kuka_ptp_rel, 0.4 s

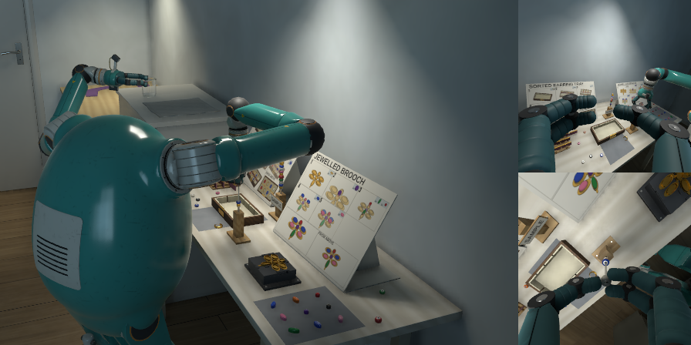R joints 92 43 -69 105 -88 93 63, 411 -52 192, 1 0 -100, -95 -31 -1, 5, tips 0 -12 129, 12 11 130, -12 8 130. L joints 34 61 30 80 -56 88 -131, 470 410 436, 47 -88 -8, -88 -47 11, 21, tips 0 20 129, 12 -18 130, -12 -18 130. Torso joints 484. Base. Camera -928 -1116 846, 76 56 -34, 60 -80 2

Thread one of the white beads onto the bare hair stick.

R: PTP_REL {A1 -1.48, A2 -0.36, A3 -3.02, A4 0.42, A5 -2.55, A6 -3.20, A7 0.27}
R: GRIP(3.7)
L: PTP_REL {A1 0.05, A2 0.14, A3 0.20, A4 0.17, A5 0.12, A6 -0.04, A7 0.14}
L: GRIP(20.6)
SET_torso({t1 -0.8})
